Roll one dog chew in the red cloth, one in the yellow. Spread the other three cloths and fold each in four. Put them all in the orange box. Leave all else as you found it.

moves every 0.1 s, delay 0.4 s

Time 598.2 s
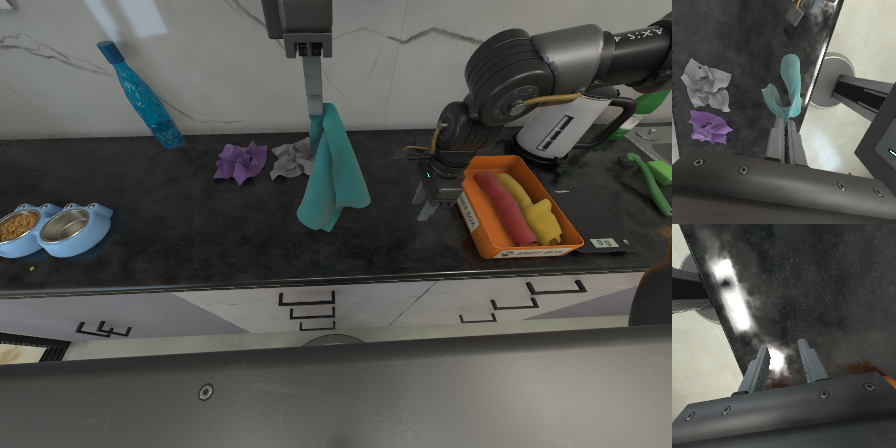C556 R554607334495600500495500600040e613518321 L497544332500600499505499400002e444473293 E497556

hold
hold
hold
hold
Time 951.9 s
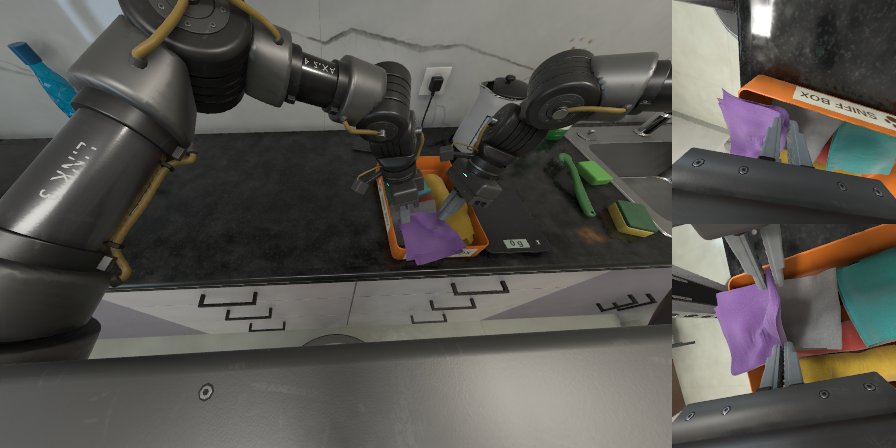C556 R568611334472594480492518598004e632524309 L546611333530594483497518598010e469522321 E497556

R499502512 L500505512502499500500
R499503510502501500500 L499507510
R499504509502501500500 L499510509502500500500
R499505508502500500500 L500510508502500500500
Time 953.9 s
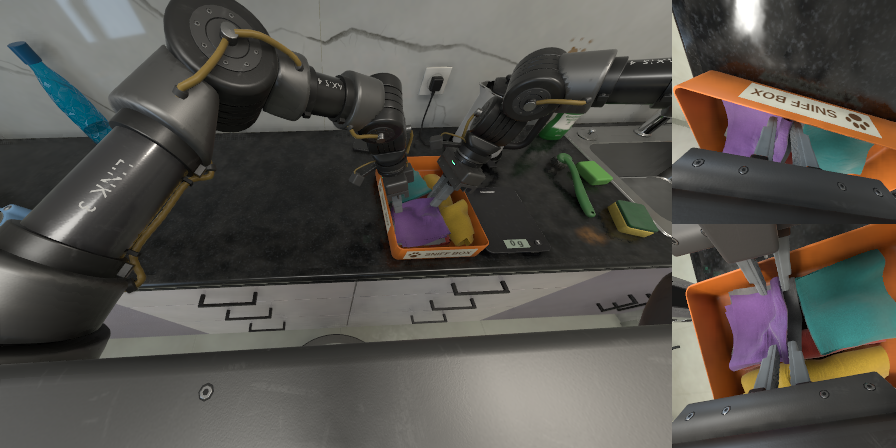C556 R567614347472595486493512599012e627525314 L545619346530595489497512599020e473528322 E497556

R499499506501500500500 L499500506500500500503
R500498508 L500499508
R500498509501500500504 L500499509501500500500
R499497509501500500500 L500499509
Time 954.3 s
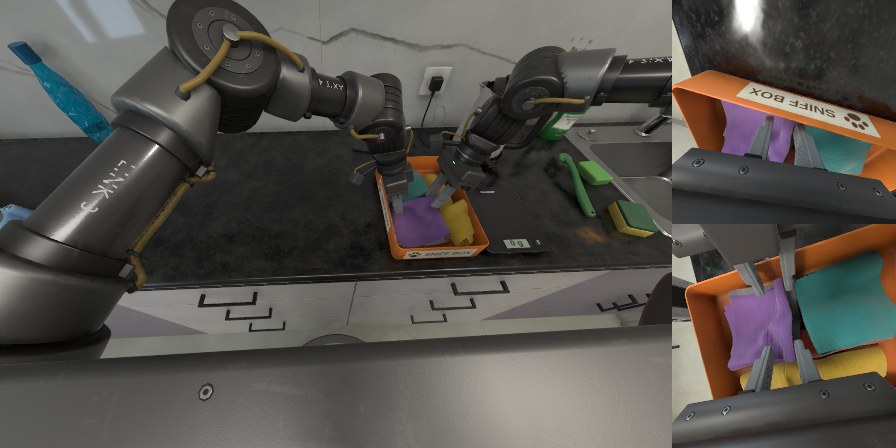C556 R567614348472595486492512599030e627525314 L545619347530595489497512599029e473528322 E497556

R499496508 L499498508502500500503
R500491505502500500500 L498492505502499501500
R501486503502500500503 L497485503
R502481501503501500500 L495477501502498502500
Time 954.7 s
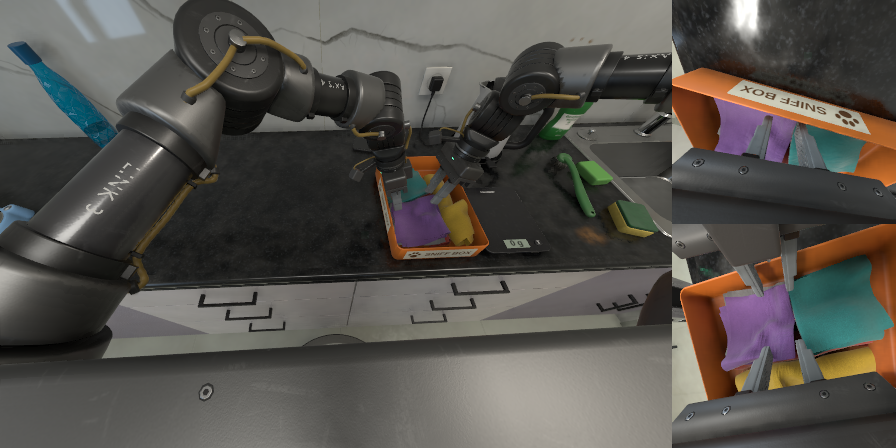C556 R567613351472595487493511599034e625525315 L545619350530595490497512599032e474529321 E497556

R503478501503501499500 L494472500502498502503
R503479501503501499500 L493472500502498503500
R502482500502500499500e501487494 L494477501502498502500
R501489500 L497486500
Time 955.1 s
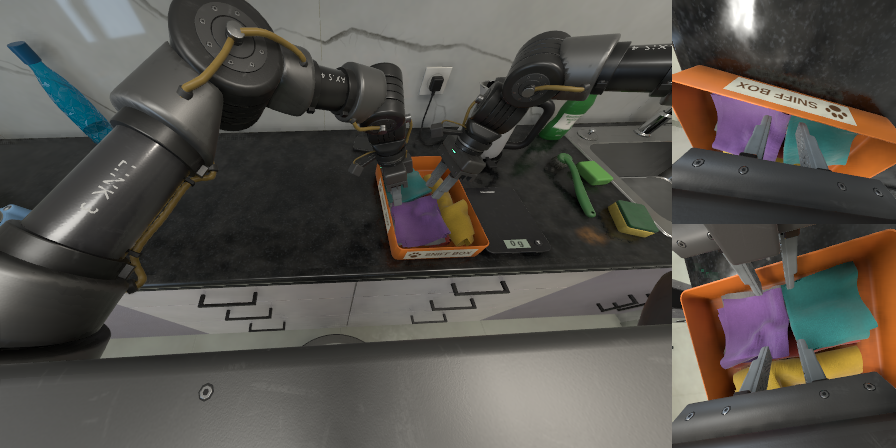C556 R567609353472595490493509599037e626522314 L544614352529596492495509599035e474525321 E497556

L499494500
hold
hold
hold
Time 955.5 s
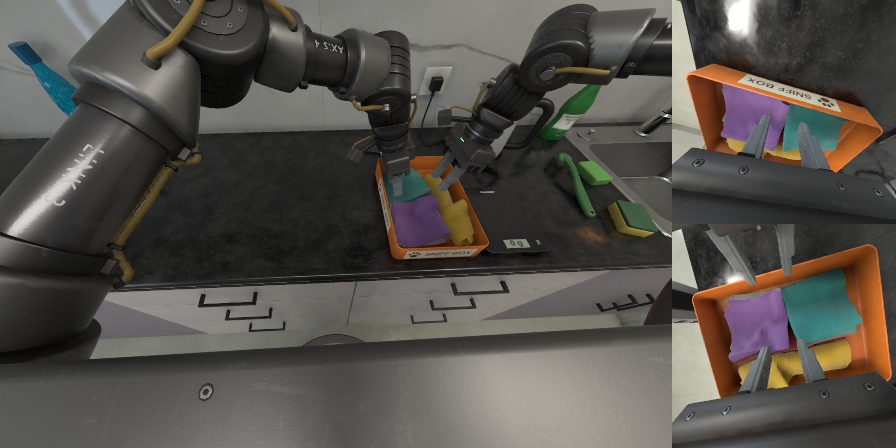C556 R568602353473596493494505600037e627518312 L542605352526596496492506600038e472518319 E497556

hold
hold
L500501500
hold
hold
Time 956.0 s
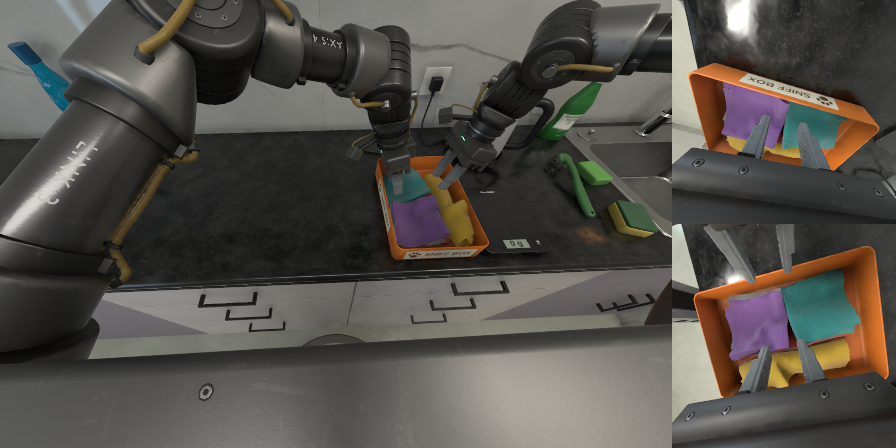C556 R568602353473596493494505600037e627518311 L542605352526596496492506599038e472517319 E497556

hold
R501493498501500499508 L491493497500499501506
R503486496501500498517 L483486495500498502515
R505480494501500496500 L476480493500498503500
R505477492501500495509 L473478492500498504522
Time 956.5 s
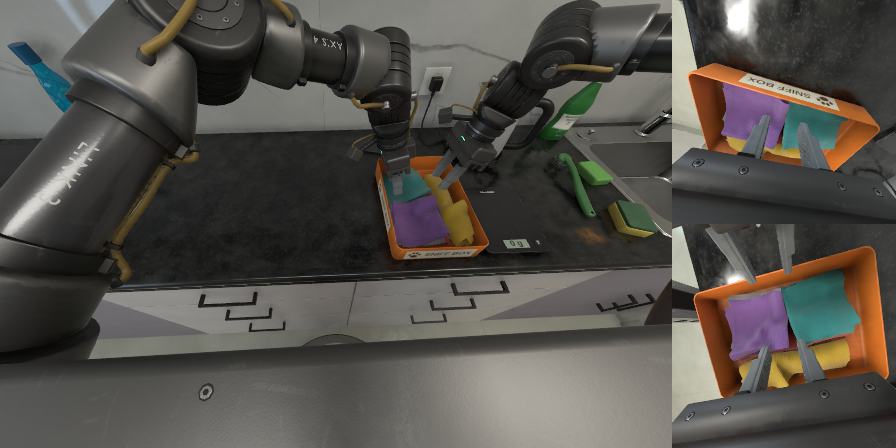C556 R568602353473596493494505600037e627518311 L542605352526596496492506599038e472518319 E497556

R505476492501500495500 L470477492500497504500
R506477492501500496507 L468478492500497504507
R508479492501500496500 L467479491500497504500
R508481491501500496506 L466482490500497504506
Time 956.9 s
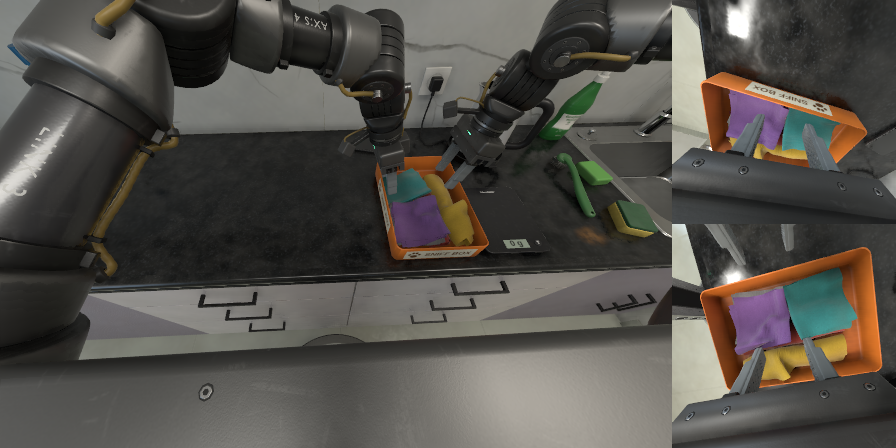C556 R570595351477597495494504600063e627514309 L534599350523597497490506599063e466511318 E497556

R508484490500500496500 L465485490500497503500
R509486489500500496506e502487489 L462487489499497503506
R511488488500500496500 L459489488499496504500
R512489487501500496505 L456489486499496504505
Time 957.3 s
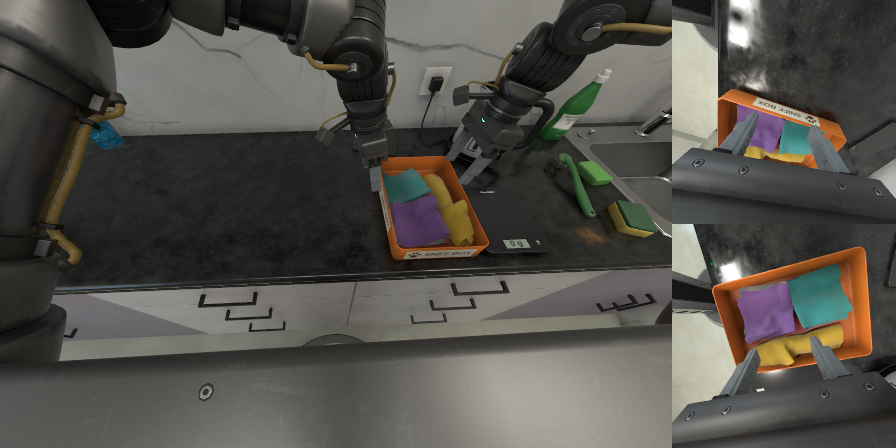C556 R573587348482598496494503600076e627508305 L522591346518598498485505599076e456502316 E497556

R513489486501500497500 L453489484500496504500
R514489485501500497506 L451490483500496504506
R514489485501500497500e507489483 L449491483500495504500
R515490485501500496504e505485482 L448491482499495504504
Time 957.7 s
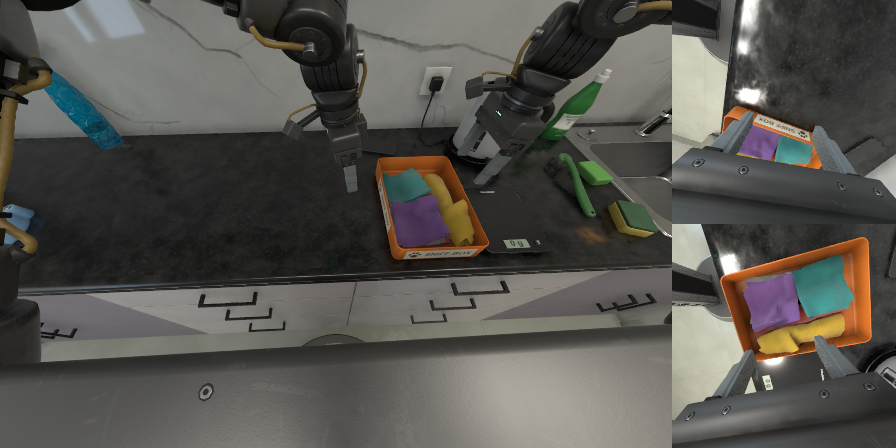C556 R577582344487599497494503600087e629504301 L506586342514599498480505598087e443495314 E497556

R515491484500500496500e505488483 L447491482499495503500
R515491484500500497504e507493484 L448492482500495504505
R516492484500500497500 L449492483500495504500
R516492485501500497504 L451492483500496504503
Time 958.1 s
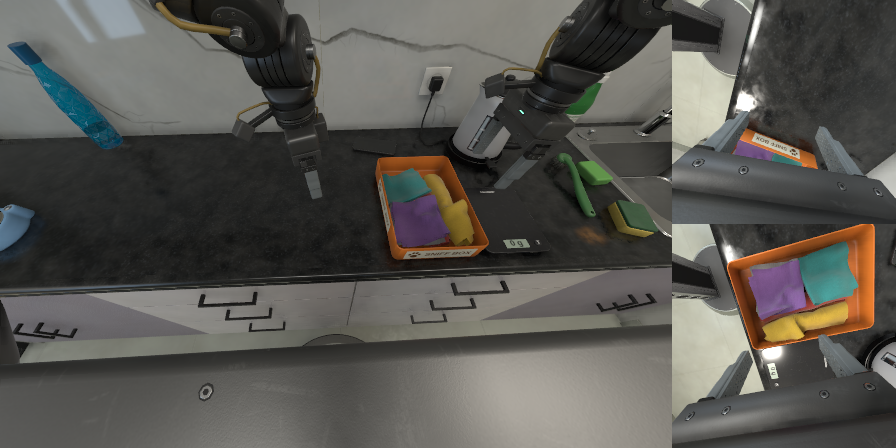C556 R583578338491600499495501600097e632500295 L486582335509600499474503596097e426490309 E497556

R515493485501500497500 L453493484499496503500
R513493487501500497503 L455494484500496503503
R512493488 L459495486500496503500e471496478
R511494489500500498500e503494487 L463495487500497503500e475496478
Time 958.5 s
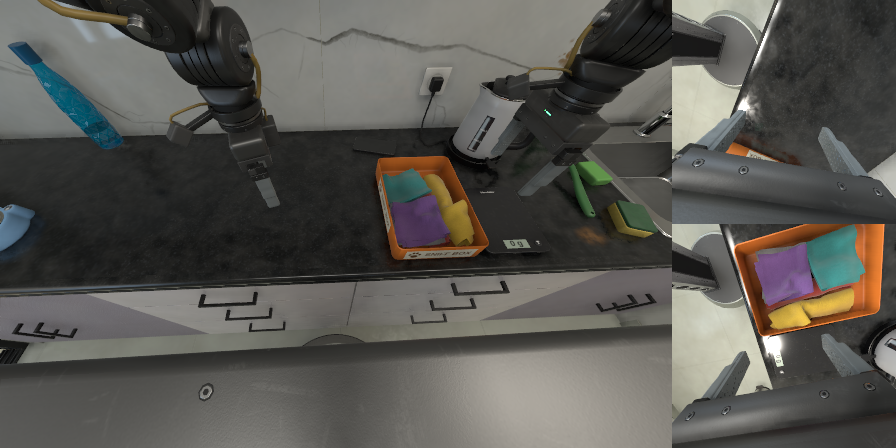C556 R589575332495600499495501600105e635499288 L467579328505600500467502594105e410487301 E497556

R510495490500500498500 L470495490500497502500e479497481
R508496492500500498500 L476496491500498502500
L485498495
R501499499 L494499498
